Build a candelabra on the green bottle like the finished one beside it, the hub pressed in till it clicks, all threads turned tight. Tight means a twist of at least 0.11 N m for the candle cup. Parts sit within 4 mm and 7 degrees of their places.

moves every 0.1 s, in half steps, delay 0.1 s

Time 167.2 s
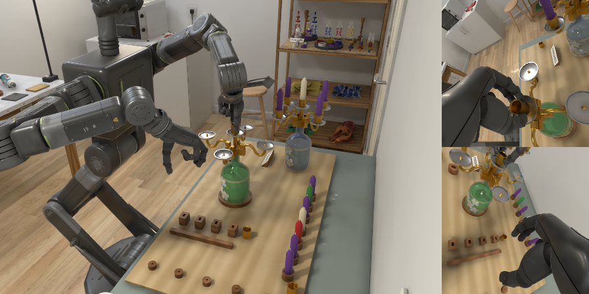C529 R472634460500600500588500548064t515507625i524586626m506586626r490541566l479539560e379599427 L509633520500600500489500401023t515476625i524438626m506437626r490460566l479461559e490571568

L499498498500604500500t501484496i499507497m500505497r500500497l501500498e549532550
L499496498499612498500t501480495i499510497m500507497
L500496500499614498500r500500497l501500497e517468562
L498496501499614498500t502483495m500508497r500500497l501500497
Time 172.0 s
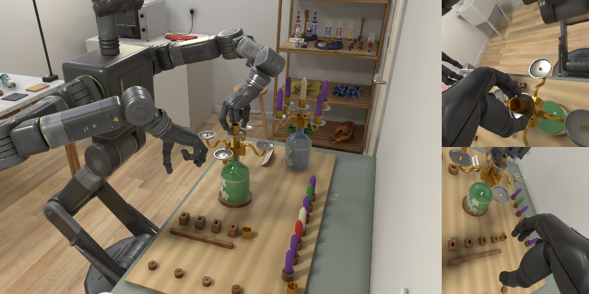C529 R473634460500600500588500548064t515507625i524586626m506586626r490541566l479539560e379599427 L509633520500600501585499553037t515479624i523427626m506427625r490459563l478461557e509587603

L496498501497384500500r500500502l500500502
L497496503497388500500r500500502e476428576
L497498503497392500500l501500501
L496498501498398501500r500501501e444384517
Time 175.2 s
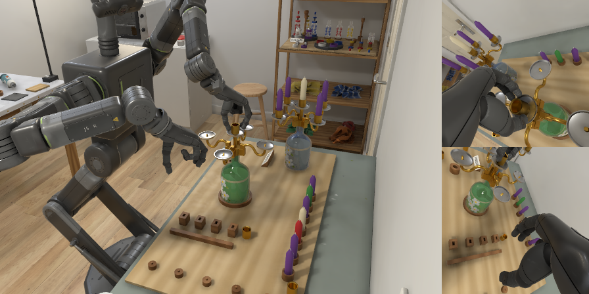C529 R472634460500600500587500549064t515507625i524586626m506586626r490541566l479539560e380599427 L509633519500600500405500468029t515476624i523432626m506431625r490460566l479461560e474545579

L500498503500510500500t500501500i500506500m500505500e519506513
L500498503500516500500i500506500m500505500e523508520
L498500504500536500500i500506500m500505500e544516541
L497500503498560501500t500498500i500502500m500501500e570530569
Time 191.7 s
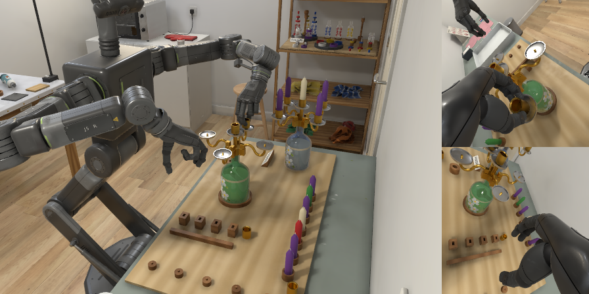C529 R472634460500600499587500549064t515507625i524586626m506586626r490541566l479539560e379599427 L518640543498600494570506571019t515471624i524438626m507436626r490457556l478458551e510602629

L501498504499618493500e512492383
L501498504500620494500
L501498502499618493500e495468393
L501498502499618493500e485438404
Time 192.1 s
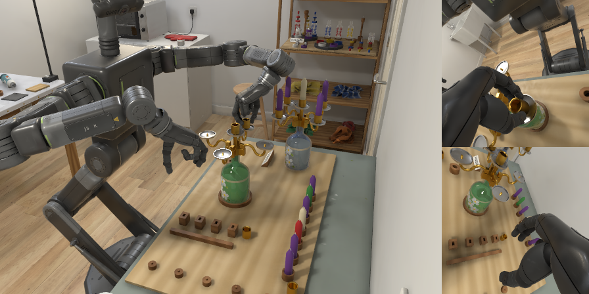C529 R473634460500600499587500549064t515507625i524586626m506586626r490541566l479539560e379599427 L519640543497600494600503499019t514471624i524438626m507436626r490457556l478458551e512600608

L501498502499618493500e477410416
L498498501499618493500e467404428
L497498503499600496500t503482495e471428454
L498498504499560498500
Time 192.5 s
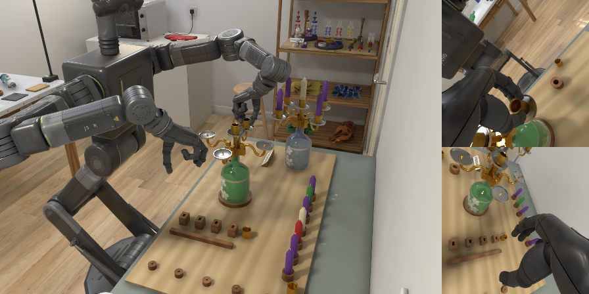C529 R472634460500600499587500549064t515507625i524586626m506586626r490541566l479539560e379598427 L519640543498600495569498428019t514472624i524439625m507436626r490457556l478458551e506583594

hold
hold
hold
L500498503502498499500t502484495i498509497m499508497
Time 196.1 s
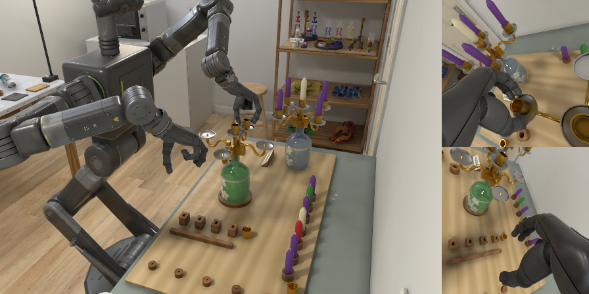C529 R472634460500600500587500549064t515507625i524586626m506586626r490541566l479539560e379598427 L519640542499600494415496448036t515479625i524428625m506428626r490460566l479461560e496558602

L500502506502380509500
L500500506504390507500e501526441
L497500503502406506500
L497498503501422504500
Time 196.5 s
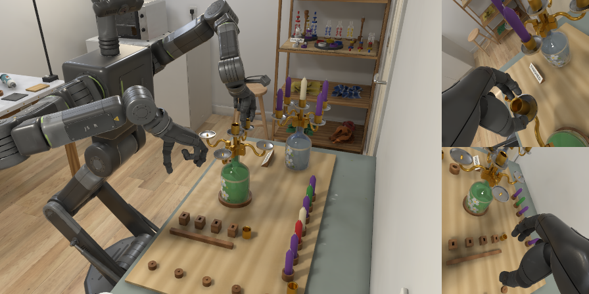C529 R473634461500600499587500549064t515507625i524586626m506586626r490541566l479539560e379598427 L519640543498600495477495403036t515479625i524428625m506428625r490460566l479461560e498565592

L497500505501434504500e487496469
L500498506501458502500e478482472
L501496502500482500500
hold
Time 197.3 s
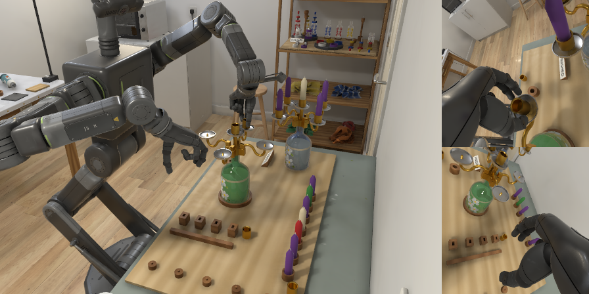C529 R473634460500600500587500549064t515507625i524586626m506586626r490541566l479539560e380599427 L519640543498600495515495401036t515479625i524428625m506428626r490460566l479461560e496565587

L501498504499504498500t500495500i500505500m500505500
L500498503500506500500t500500499i500505500m500506500
L500498503500508500500i500505500m500505500
L498500504500512500500i500505500m500506500
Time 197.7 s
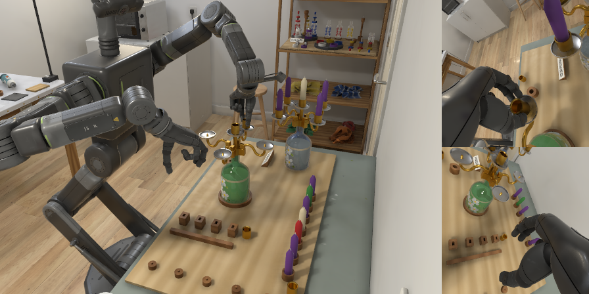C529 R472634460500600500587500549064t515507625i524586626m506586626r490541566l479539560e379599427 L519640543498600495513495401025t515475624i524435626m506435626r490460566l479461560e496564588

L500498503499526498500t500501500i500505500m500506500
L498498501497546497500i500506500m500500499
L499498498499572496500i500506499e488472516
L497500500499594496500t500493499i499503498m500504498l500500499e499480535
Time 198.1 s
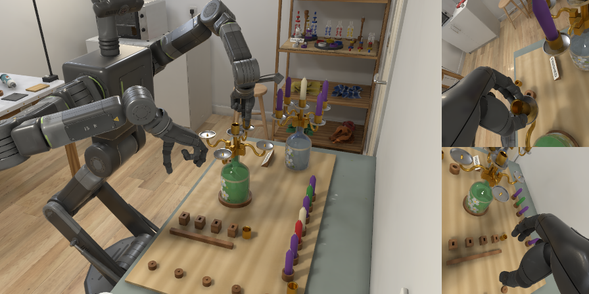C529 R473634460500600500587500549064t515507625i524586626m506586626r490541566l479539560e379598427 L519640543498600494489494401023t515477624i524439626m506438625r490460566l479461560e495561590

L497498500498608494500t501487497i498506497m500508498r500500497l500500497e516496561
L497500500496614495500t501481496i498509497m500510497l501500497e526510581
L498498501498616494500i498510497r500500497
L498498501498616494500t501484496r500500497l501499497
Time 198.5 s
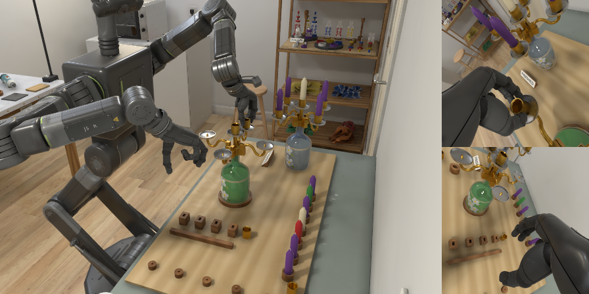C529 R473634460500600500587500549064t515507625i524586626m506586626r490541566l479539560e379599427 L519640543498600495426495433020t516474624i524439626m506440625r490460563l479461557e498561604

L496498501496616493500
L496498501496614495500r500500497e507516605
L496498501496614495500r500500497l500500498
L497500503498614494500e501534608
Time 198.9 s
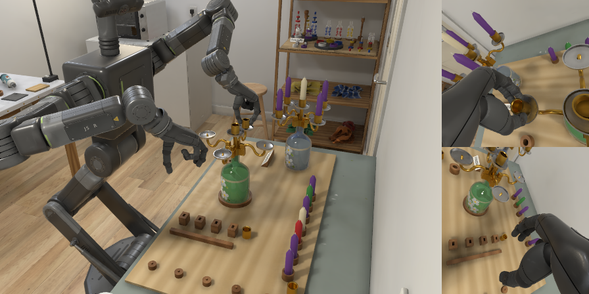C529 R472633461500600500587500549064t515507625i524586626m506586626r490541566l479539560e379598427 L519640543497600495400497506020t515474624i523439626m506440625r491460560l479460554e500564624

L497500503498608494500r500499498l500500498
L500500503498600494500
L500498503496592495500e496536562
L501498504496586495500r499499499l500499499
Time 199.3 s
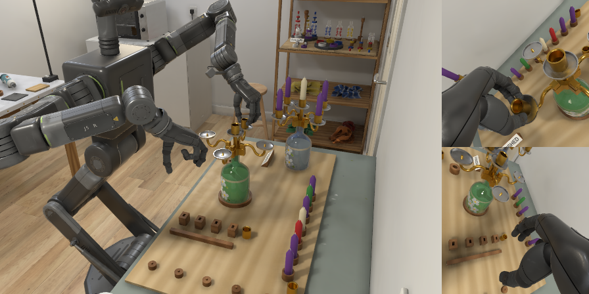C529 R472634460500600500587500549064t515507625i524586626m506586626r490541566l479539560e379598427 L518640543498600496429501571020t516474624i523439626m506440625r491459558l479460552e499572640

L501498504497580497500e508550533
L501498504497576497500e520578523
L501500504497580497500t500484495m499509496r500499499l500499499e527604516
Re500500500 L501500504497586497500e530614495
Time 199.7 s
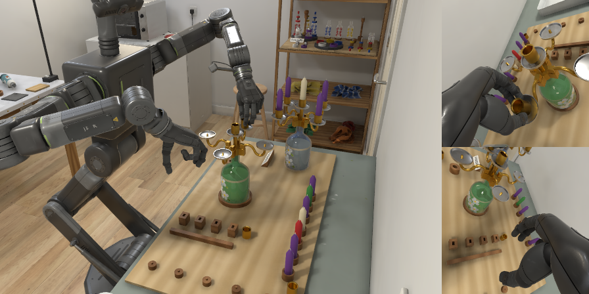C529 R472634460500600500587500549064t515507625i524586626m506586626r490541566l479539560e379598427 L518640543498600495470504595020t516474624i523439626m506440625r490458557l478459551e501580645

L501500507500592497500e532608470
L501498507500602497500
L500498506500610497500t499485496i499511496r500499500
L498498504497616497500
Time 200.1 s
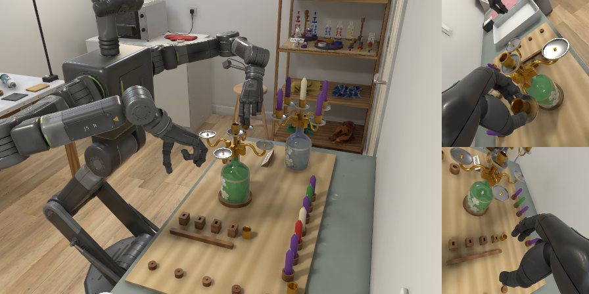C529 R472634460500600499587500549064t515507625i524586626m506586626r490541566l479539560e379598427 L519640543499600496540504591019t516473624i523438626m505440625r490458556l478458551e508602637

L497498505499616496500
L497498505499616496500e517494392
L500496506502618496500
L501496504500618494500e504476385
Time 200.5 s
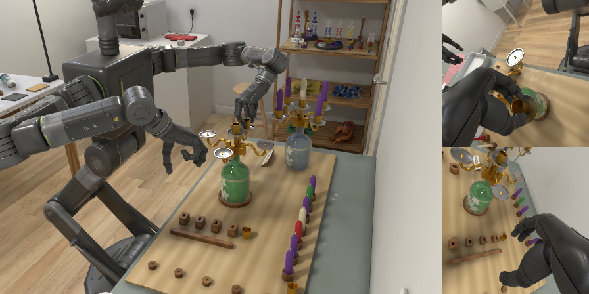C529 R472634460500600499587500549064t515507625i524586626m506586626r490541566l479539560e379599427 L519640543499600494593503537019t514473624i524439625m505440625r490457556l478458551e512603617

L500496503500618494500e493454397
L498498504499616496500t502487496i498509497e485430412
L498498504500616494500t502488497i498507498m500508497e478416423
L500498506498616494500t502486496i498508497m500509496e472414437
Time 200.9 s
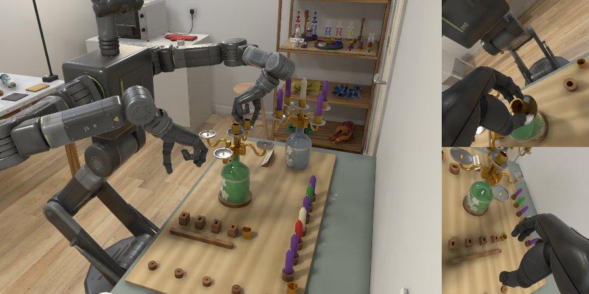C529 R472634460500600500587500549064t515507625i524586626m506586626r490541566l479539560e379598427 L519640543498600495591499459019t514474624i524440625m505440625r490457556l478458551e509591599

L500498506499598496500t502489497i499506498m501507497e475434456
L500498506500558497500t502487497i499507498m500508497
Lt503484496
L500498503500504500500t503482496i498507498m500509496
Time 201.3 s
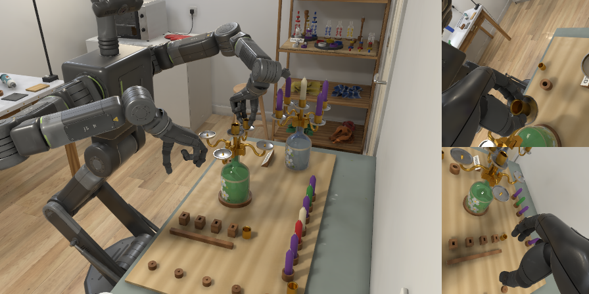C529 R472634460500600500587500549064t515507625i524586626m506586626r490541566l479539560e380598427 L519640543499600495556497417020t514475624i524440625m506441625r490457556l478458551e506583594

hold
hold
L500498503500500500500
hold
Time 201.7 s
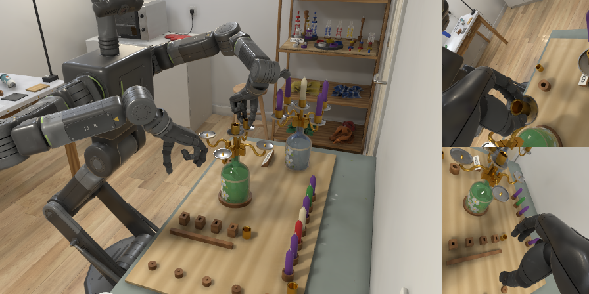C529 R472634460500600500587500549064t515507625i524586626m506586626r490541566l479539560e379598427 L519640543498600496555497416020t514475624i523440625m506441625r490457556l478458551e506583594

hold
L498498504
Lt503483495m499508496
L498498504497496500500t501492498i500503499m500504498
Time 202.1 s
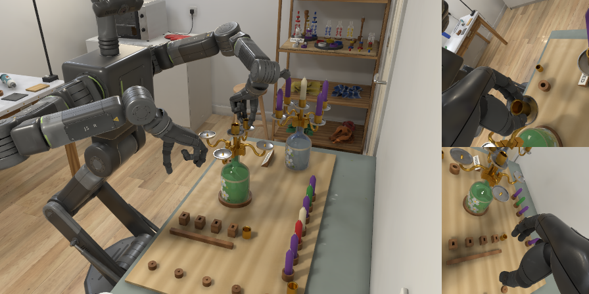C529 R473634460500600500587500549064t515507625i524586626m506586626r490541566l479539560e379598427 L519640543498600496554497416020t515475624i523440625m506441625r490457556l478458551e506583594

L498498504497494500500t499500500i500499500m501500500
L500498503498490501500t500501500m500499500
L500498503500486500500t500501500i500498500m500498500
L498500501500460503500t501501500i500497500m500498500
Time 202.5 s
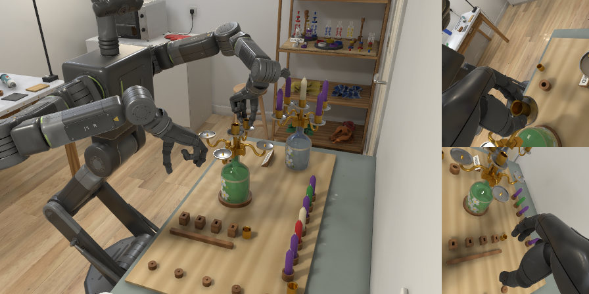C529 R472634460500600499587500549064t515507625i524586626m506586626r490541566l479539560e379598427 L519640544499600495559497419024t514478624i523439625m506439625r490457556l478458551e506583594

L498500501500420503500t501503500i500496500m500497500e508510525
L498498501500392506500t501506500i500490500m500489500r500500503l500501501
L500496503501380507500t501504500m500490500r500501504l501502505e511502565
L497496503501378507500t501500500r500504505l500502504
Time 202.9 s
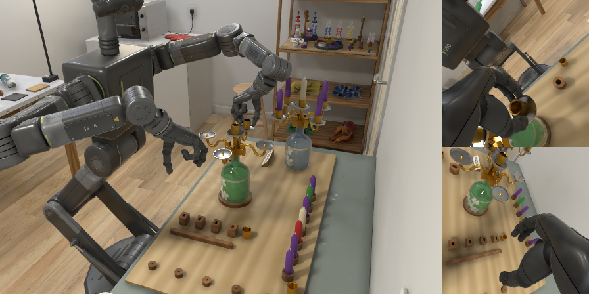C529 R473634460500600500587500549064t515507625i524586626m506586626r490541566l479539560e379598427 L519640543499600495596500470037t515482624i523430625m507430625r490457558l478459552e508585602

L497498503501378507500t500497500r500502505l501501506e507508603
L497498503500378506500r500500504e506526617
L498496501500380506500t500498500r500499503l501500504
L498494501500380506500r500500502l500500502
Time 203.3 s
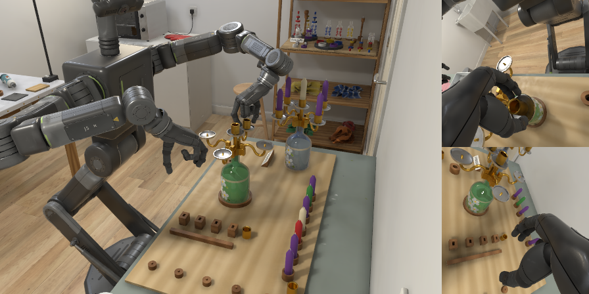C529 R473633460500600500587500549064t515507625i524586626m506586626r490541566l479539560e379598427 L519640543499600496586503550037t515479624i523428625m507427625r490459564l479461558e509587623

L496496501500378506500e472472602
L496496501500382506500r500501501
L496496501500388506500e459436562
L497496500500396506500
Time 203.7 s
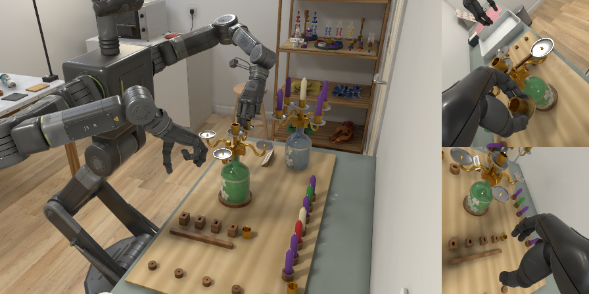C529 R472634461500600500587500549064t515507625i524586626m506586626r490541566l479539560e379598427 L519640543498600497524504597036t515479624i523428625m507427625r490460566l479461559e503580640

L496496498501406504500e452396499
L496496498501416504500
L497498500500424503500
L498498501500436503500e442396434
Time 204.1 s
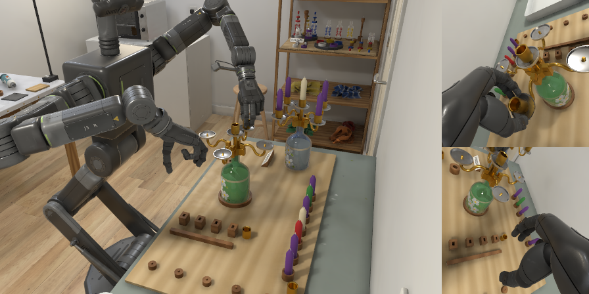C529 R473634461500600499587500549064t515507625i524586626m506586626r490541566l479539560e379598427 L518640543498600496465503594036t515479624i523428625m507427625r490460566l479461559e492557634

L500496503500448503500e462438453
L500498503500454503500e481470469
L503500503500454503500e490484477
L501500502501450502500e502498485
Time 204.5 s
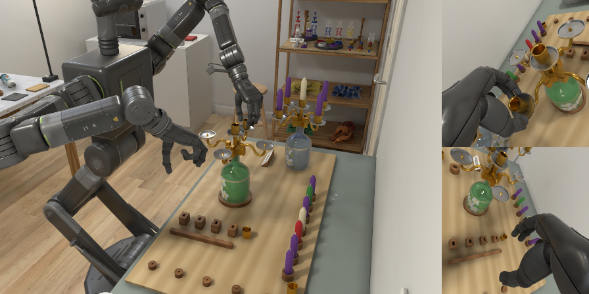C529 R472634461500600499587500549064t515507625i524586626m506586626r490541566l479539560e379598427 L518640543498600496436502577036t515479624i523428625m507427625r490460566l479461559e487548627

L500498500503432503500e518516487
L500498500501410504500e534532478
L503498500500394506500e544544459
L503498500501384504500e540538433
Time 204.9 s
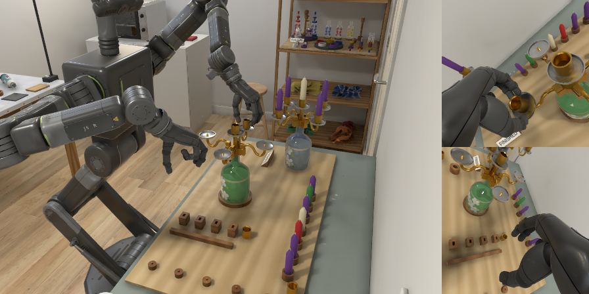C529 R472633460500600499587500549064t515507625i524586626m506586626r490541566l479539560e379598427 L518640543497600495405499532036t515479624i523428625m507427625r490460566l479461559e492554623

L501498502502380506500
L498500501504378507500
L498498501504378507500e504514401
L497500503501378507500e524548421
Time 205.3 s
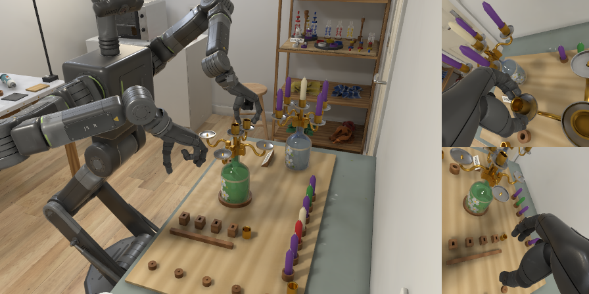C529 R472634460500600499587500549064t515507625i524586626m506586626r490541566l479539560e379598427 L519640543498600495413495452036t515479624i523428625m507427625r490460566l479461559e495557605

L498500504501380507500
L501502507504380507500
L501498504504392507500e498522443
L498498504502410506500
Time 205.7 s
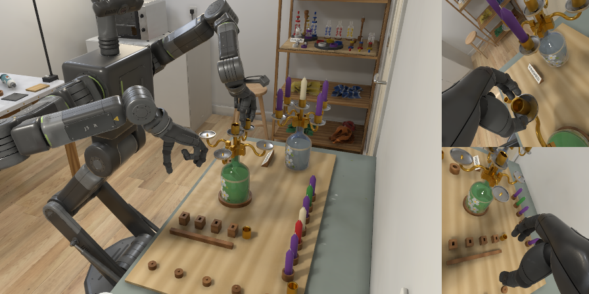C529 R473634461500600499587500549064t515507625i524586626m506586626r490541566l479539560e379598427 L519640543498600494466494406036t515479624i523428625m507427625r490460566l479461559e499564596

L497498503501422504500e496510471
L498500504501440502500e486494472
L500498503500468500500
hold
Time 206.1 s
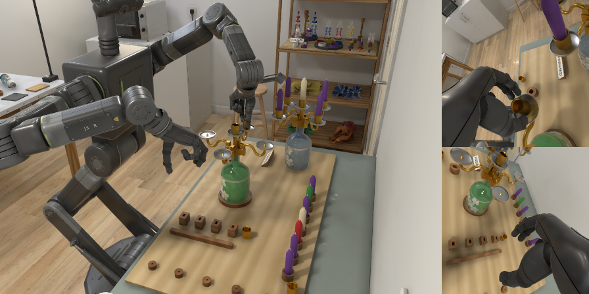C529 R473634460500600499587500549064t515507625i524586626m506586626r490541566l479539560e379598427 L519640543498600495514495401036t515479624i523428625m507427625r490460566l479461559e498566589

L498498504
hold
Lt500497500i500502500m500503500
L500498503501502502500t500495500i500505500m500505500
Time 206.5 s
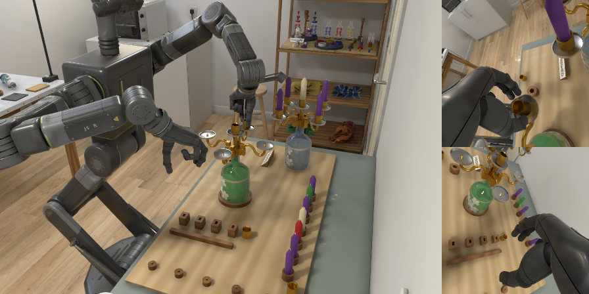C529 R473634460500600499587500549064t515507625i524586626m506586626r490541566l479539560e379598427 L519640543498600494516495401036t515479624i523428625m507428625r490460566l479461559e497565588

L501498502501504502500m500505500
L501500502500506500500t500496500i500505500m500505500
L500500503500506500500t500501500i500505500m500505500
L498498504500510500500i500505500m500505500
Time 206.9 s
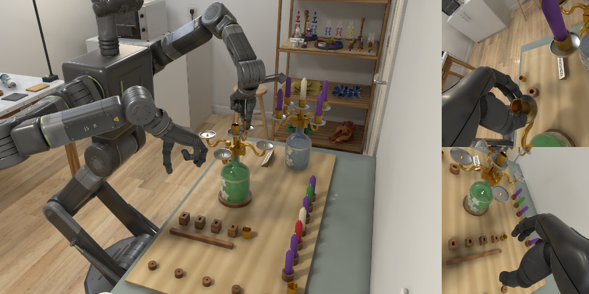C529 R473634460500600500587500549064t515507625i524586626m506586626r490541566l479539560e379598427 L519640543497600495512495401025t515475624i523435625m507435625r490460566l479461559e497565588

L498498504500516497500i500505500m500505500
L498498501499536496500i500505500m500505500e490482504
L498498501497558497500i500505500m499500500
L499498498497584497500t500493499i500503499m500502499
